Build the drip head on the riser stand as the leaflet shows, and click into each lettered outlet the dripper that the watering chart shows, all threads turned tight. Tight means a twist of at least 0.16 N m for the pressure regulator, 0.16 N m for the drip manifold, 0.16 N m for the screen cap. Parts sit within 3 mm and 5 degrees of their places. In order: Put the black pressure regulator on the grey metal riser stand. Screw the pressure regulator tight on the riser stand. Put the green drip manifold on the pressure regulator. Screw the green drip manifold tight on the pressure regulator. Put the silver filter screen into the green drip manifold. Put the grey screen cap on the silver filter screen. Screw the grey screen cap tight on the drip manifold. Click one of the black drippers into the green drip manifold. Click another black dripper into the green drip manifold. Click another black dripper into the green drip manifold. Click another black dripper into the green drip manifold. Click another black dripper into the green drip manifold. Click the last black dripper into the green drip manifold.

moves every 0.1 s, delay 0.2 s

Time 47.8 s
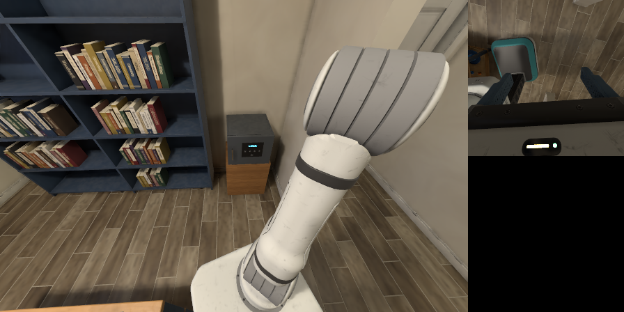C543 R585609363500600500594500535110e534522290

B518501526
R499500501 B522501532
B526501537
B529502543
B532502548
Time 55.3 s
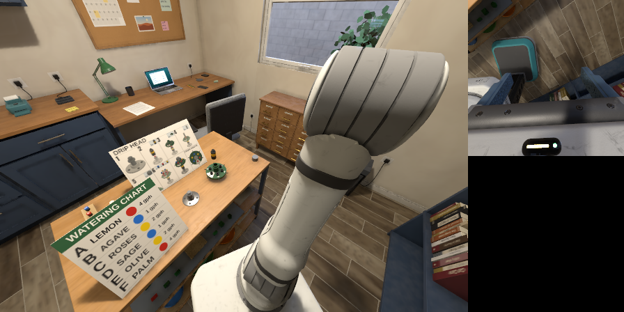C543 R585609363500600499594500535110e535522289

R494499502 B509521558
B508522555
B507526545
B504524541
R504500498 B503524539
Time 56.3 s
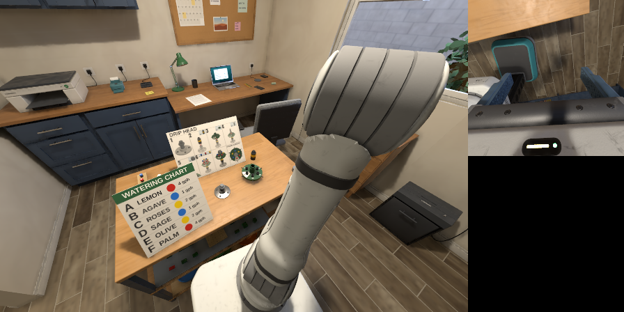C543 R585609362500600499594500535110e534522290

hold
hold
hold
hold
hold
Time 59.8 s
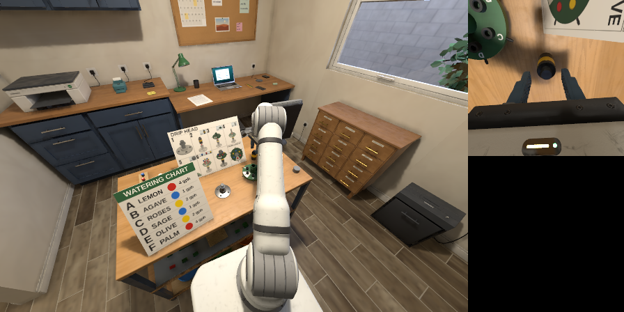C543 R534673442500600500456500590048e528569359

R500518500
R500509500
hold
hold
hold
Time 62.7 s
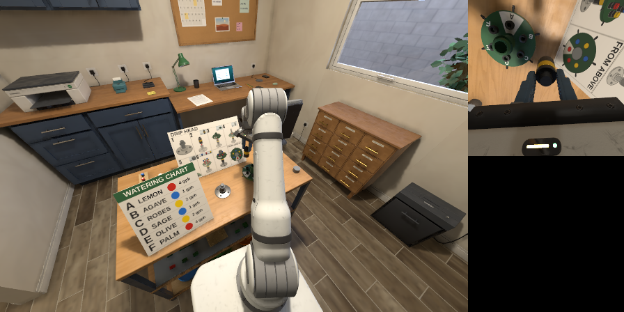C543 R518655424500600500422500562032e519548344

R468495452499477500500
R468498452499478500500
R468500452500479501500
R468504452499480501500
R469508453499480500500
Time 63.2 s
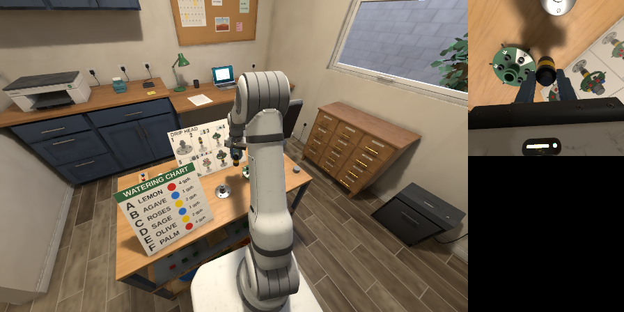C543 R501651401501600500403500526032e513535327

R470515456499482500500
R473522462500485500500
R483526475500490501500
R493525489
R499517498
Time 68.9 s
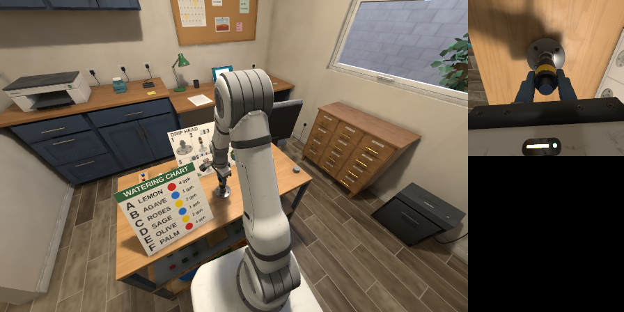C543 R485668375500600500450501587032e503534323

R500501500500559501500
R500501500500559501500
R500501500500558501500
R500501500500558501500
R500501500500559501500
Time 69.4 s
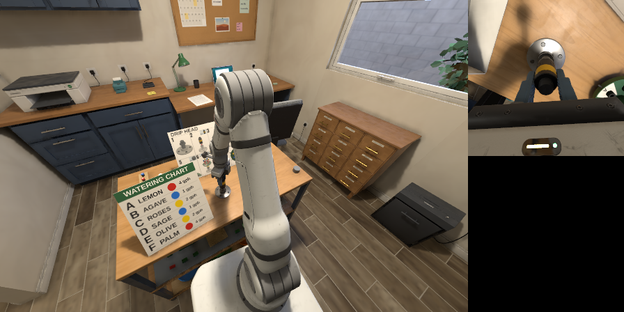C543 R485668375500600499548500588032e503534323

R500501500500559501500
R500501500500559501500
R500501500500559501500
R500501500500557501500
R500501500501550501500
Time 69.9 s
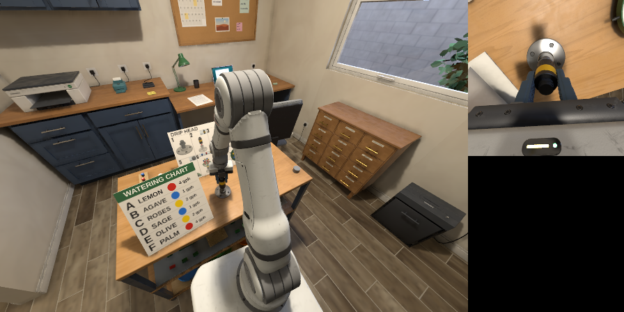C543 R485668375500600499600500504032e503535323

R500501500501539501500
R500501500500523500500
hold
hold
hold
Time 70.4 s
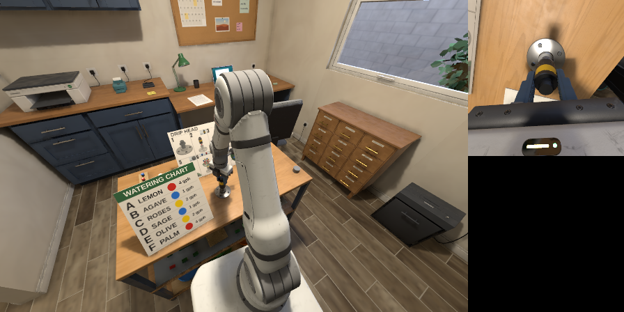C543 R485668376500600499581499441032e503535323

R500500500501494500510
R500500500501487500508
R500500500500477500500
R500500499500468500500
R500500500500458500500
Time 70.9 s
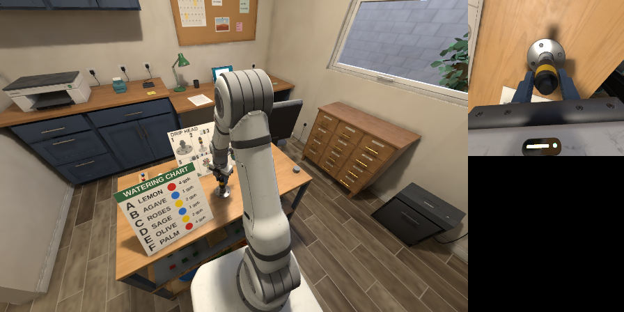C543 R485668375500600500587500451040e503534323

R500499500500450500500
R500499500500446500500
R500500500500445500500
R500500500501444500500
R500500500501444500500
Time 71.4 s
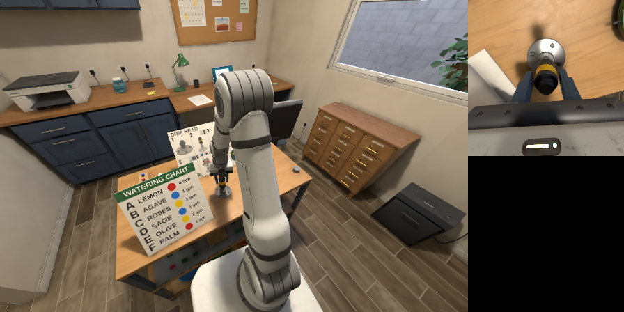C543 R484668375500600500596500528040e503534323

R501499500500445500500
R501500499500445499500
R500500500500444499500
R500500500500444500500
R500500500500445500500
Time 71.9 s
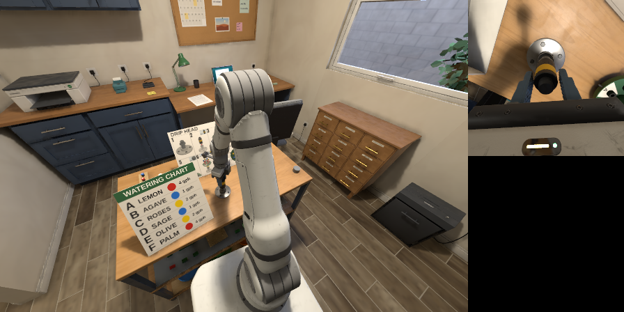C543 R485668375500600500531500595040e504534323

R500500500501445500500
R500500500501445500500
R500499500500446500500
R500500500500452500500
R500500500500461500500
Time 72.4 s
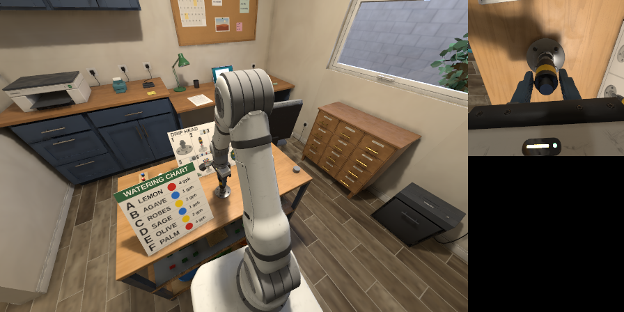C543 R485668375500600500439500579040e504534323

R500500499500477500500
hold
hold
hold
R500500500500506500488
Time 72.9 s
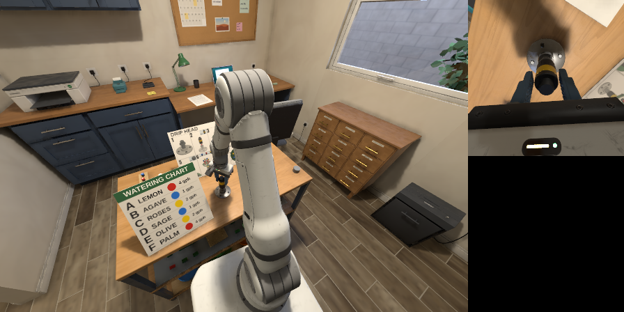C543 R485668375500600499410500544040e504534323

R500500500500512500500
R500500500500522500500
R501500500500532500500
R501500500500543500500
R501500500500551500495
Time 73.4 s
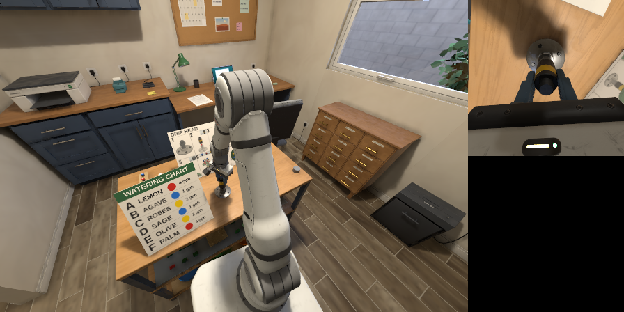C543 R484668375500600500422500563033e504534323

R501500500500555500500
R501500500500555500500
R501500500500555500500
R501500500500556500500
R501500499500556501500
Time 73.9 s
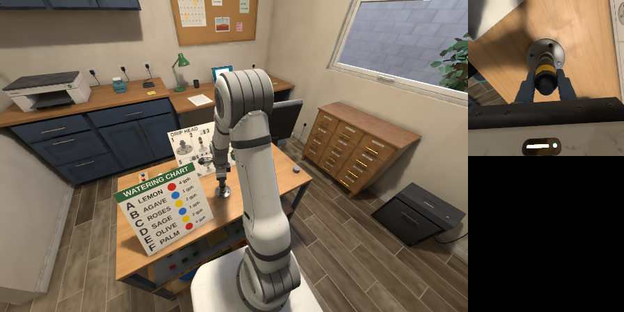C543 R485668375500600500500500600033e504534323

R501500499500556501500
R501500499500556501500
R501500499499556501500
R501500499499556501500
R500500499500556501500
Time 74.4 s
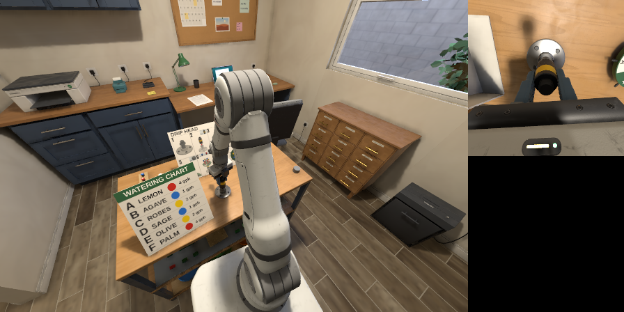C543 R485668375500600500582500557032e503534323

R500500499500555501500
R500500499500554501500
R500500499500548501500
R500500499500539501500
R500500499500523501500
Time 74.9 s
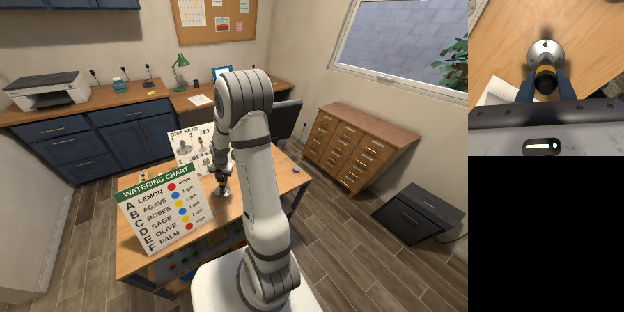C543 R485668375501600500594499465032e503535323

hold
hold
hold
R500500499500494501510
R500500499500487501508
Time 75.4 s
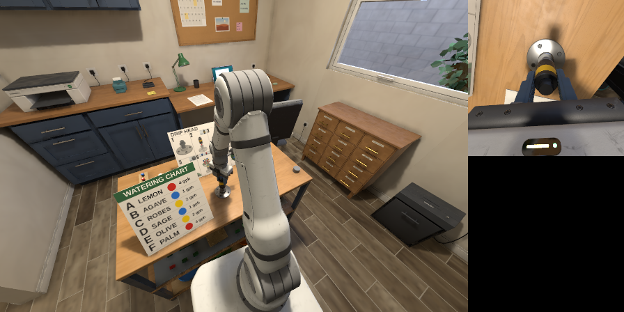C543 R485668375501600500581499441032e503535323

R500500499500477501500
R500499500500468501500
R500499500500458500500
R500500500500450500500
R499500500500445500500
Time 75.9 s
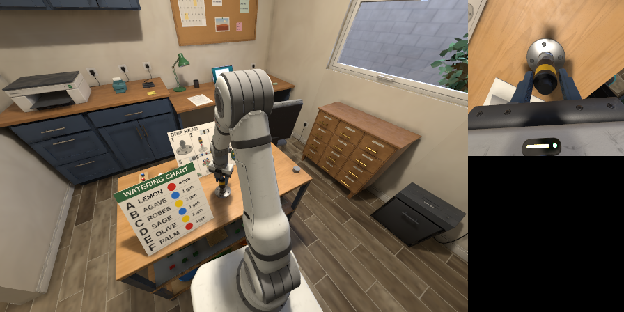C543 R485668375500600500596500473040e504534323

R500500500500444500500
R500500500501444500500
R500500500501444500500
R500500500501444499500
R500499500500444499500
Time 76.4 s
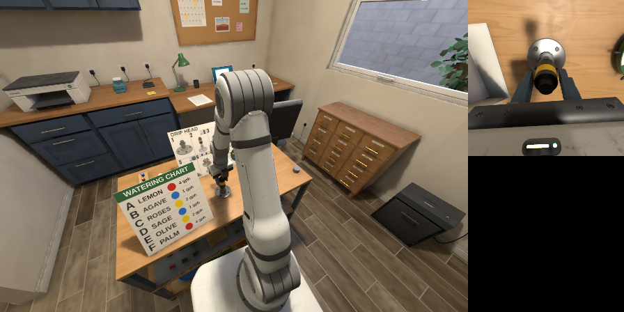C543 R485668375499600500578501563040e504534323

R500499500500444499500
R500500500500445500500
R500500500500445500500
R500500500500444500500
R500500500501444500500
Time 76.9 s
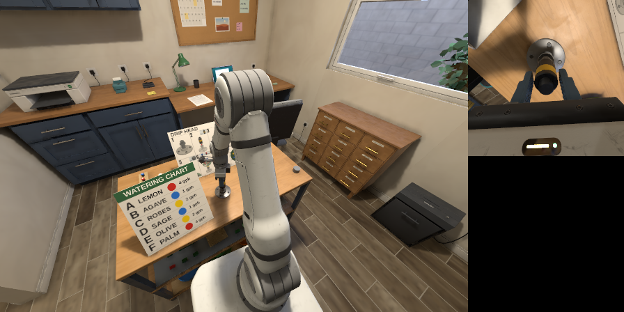C543 R484668375500600500492500600040e503534323

R500500500501445500500
R500500500500452500500
R500500500500462500500
R501500500500478500500
R501499500500491500500
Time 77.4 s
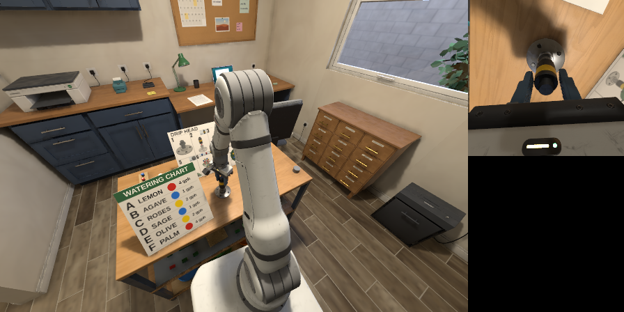C543 R484668375500600500416500555040e503535323

hold
hold
hold
R500500499500506500488
R500500499500512500500
R500500500500522500500
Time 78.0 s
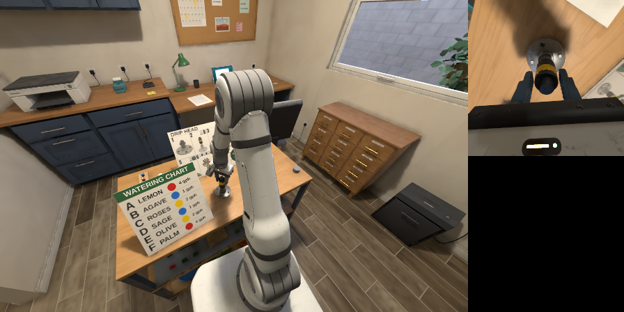C543 R485668375500600499410500543040e504535323

R500500500500532500500
R500500500500543500500
R501500500500550500494
R501500500500554500500
R501500500500556500500
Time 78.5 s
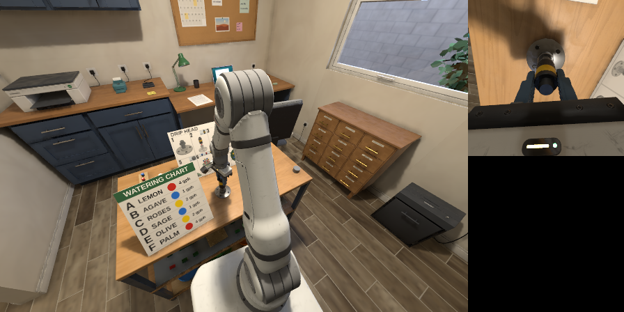C543 R484668375500600500437500578033e503535323

R501500500500556500500
R501500500500556500500
R501500499500555501500
R501500499500555501500
R501500499500556501500
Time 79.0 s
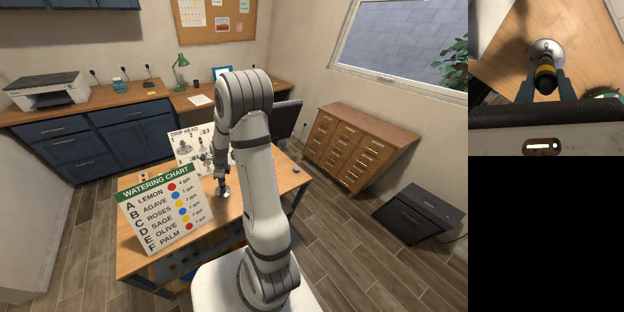C543 R485668375500600500527500596033e503535323

R500500499500556501500
R500500499500556501500
R500500499500555501500
R500500499500555501500
R500500499500554501500
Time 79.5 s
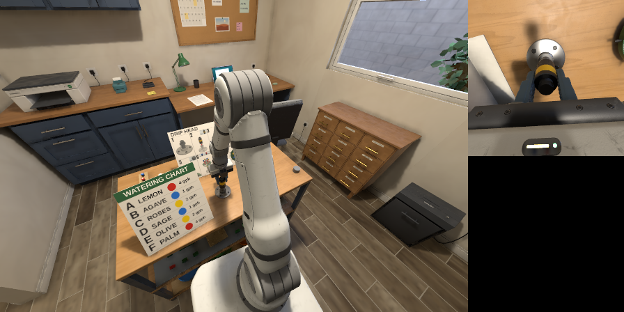C543 R485668375501600500595499532033e503535323

R500500499500548501500
R500500499500539501500
R500500499500523501500
hold
hold
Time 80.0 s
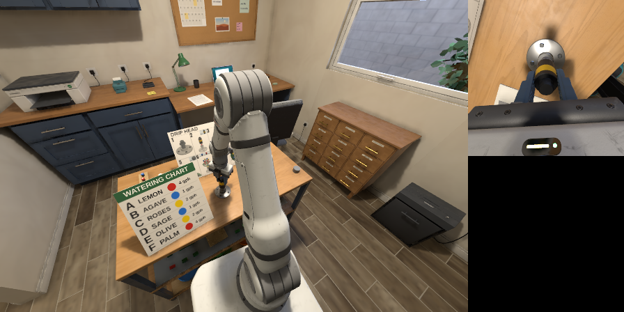C543 R485668375501600500586499449033e503535323

hold
R500500499500494501510
R500500499500487501508
R500500499500477501500
R500499500501468501500
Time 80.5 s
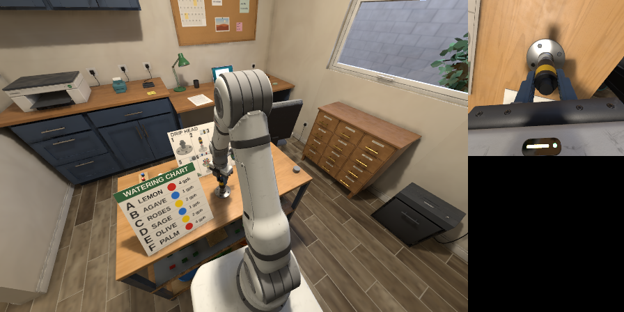C543 R485668375501600499583499444033e503535323

R500500500501458500500
R500500500500450500500
R500500500500445500500
R500500500500444500500
R500500500500445500500
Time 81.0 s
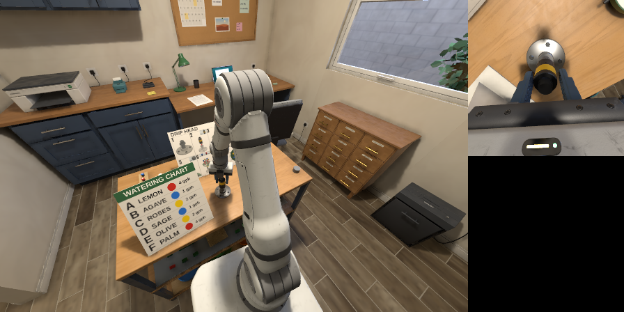C543 R485668375500600500600500501041e503535323

R500500500500445499500
R500500500500444499500
R500499500501444500500
R500499500500445500500
R500500500500445500500
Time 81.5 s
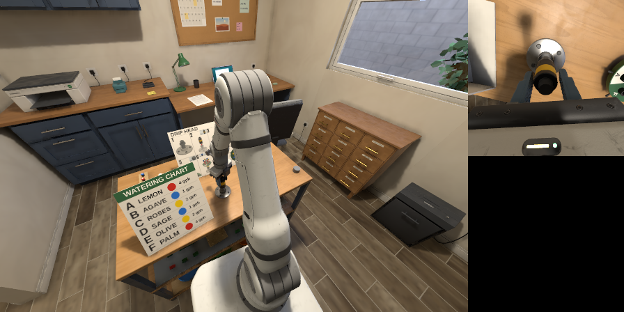C543 R485668375500600500555500583041e503535323

R500500500500444500500
R500500500501444500500
R500499500501445500500
R500500500501446499500
R500500500500452499500
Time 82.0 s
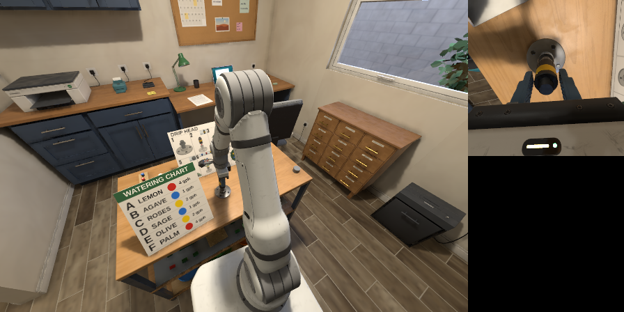C543 R485668375500600500463500593041e503535323

R500500499500462500500
R500500500500478500500
R500500500500491500500
R500500500
hold
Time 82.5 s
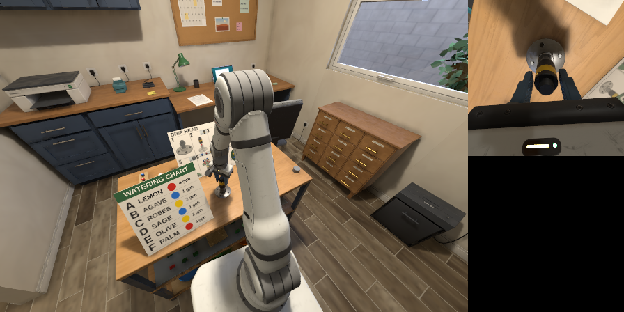C543 R485668375500600500410500544041e503535323

hold
R500499500500506500487
R500500500500513500500
R500500500500523500500
R500500500500531500500
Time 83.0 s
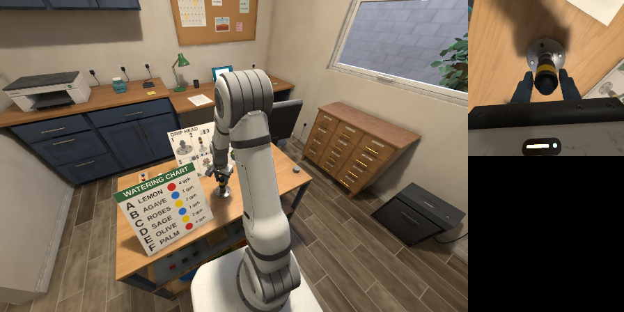C543 R485668375500600500412500547041e503535323

R500500500500542500500
R500500500500550501500
R500500500500555501494
R500500500500556501500
R500500500500556501500
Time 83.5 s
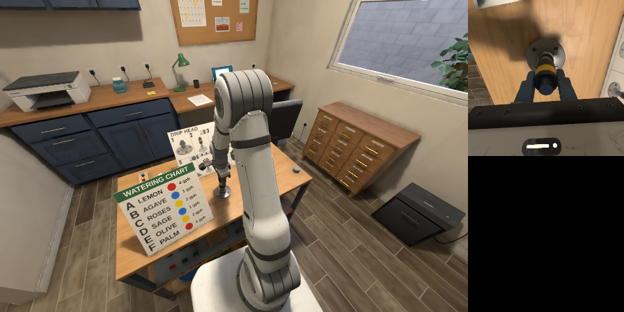C543 R485668375500600500461500592033e503535323

R500500500500555501500
R500500500500555501500
R500500500500556501500
R500500500500556501500
R500500500500555501500
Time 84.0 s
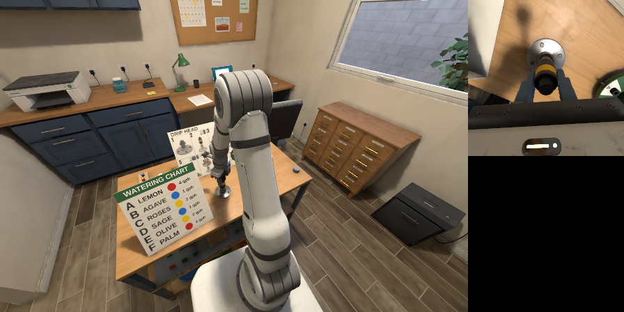C543 R485668375500600500554500584033e503535323

R500500500500555501500
R500500500500556501500
R500500500500556501500
R500500500500554501500
R500500500501548501500
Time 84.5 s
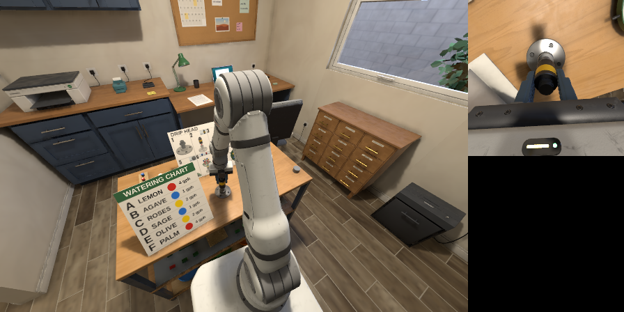C543 R485669375501600499600499503033e503535323

R500500500501539501500
R500500500501523501500
hold
hold
hold
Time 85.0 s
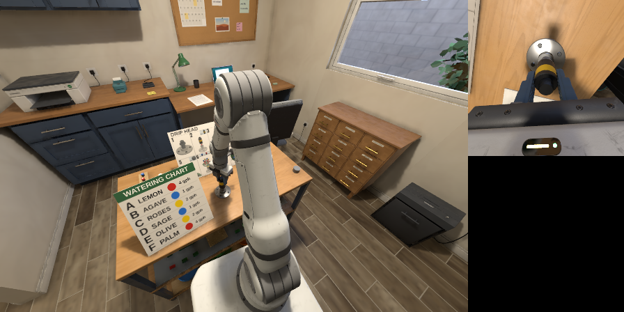C543 R485669375500600499582499442033e503535323

R500500500501495501510
R500500500501488501508
R500500500501477501500
R500499500500468500500
R500499499500458500500
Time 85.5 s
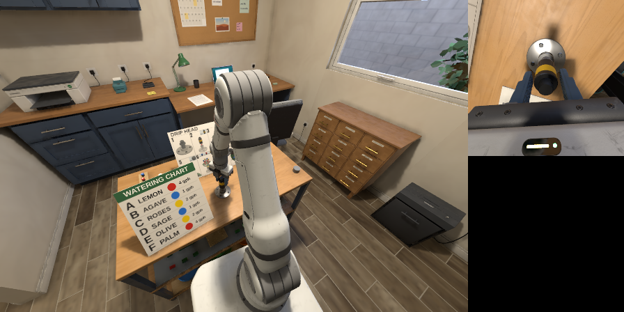C543 R485669375500600500587500451042e503535323

R500500500500450500500
R500500500501446500500
R500500500501445500500
R500500500500444500500
R500500500500444499500
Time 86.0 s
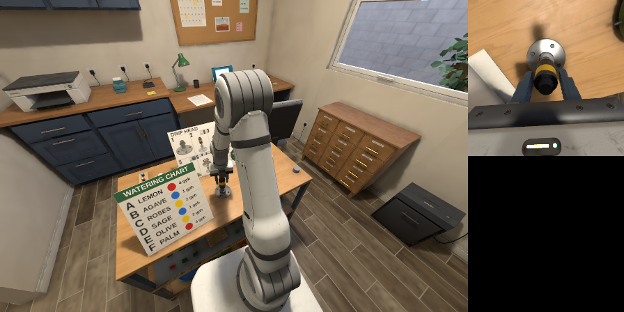C543 R485669375500600500596500529041e503535323

R500500500500445499500
R500499499501445500500
R500499500500445500500
R501500500500445500500
R500500500500445499500
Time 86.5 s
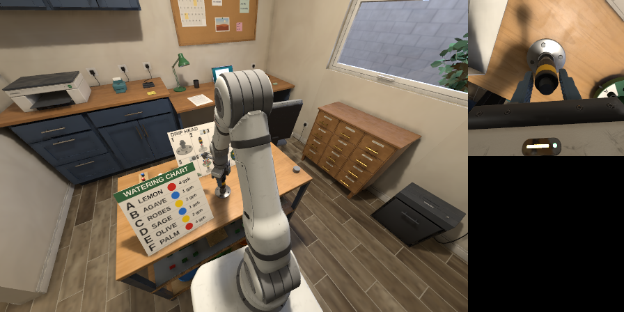C543 R485668375500600500530500595041e503535323

R500500500501445500500
R500500500501445500500
R500500500500446500500
R500500500500452500500
R500500500500461500500
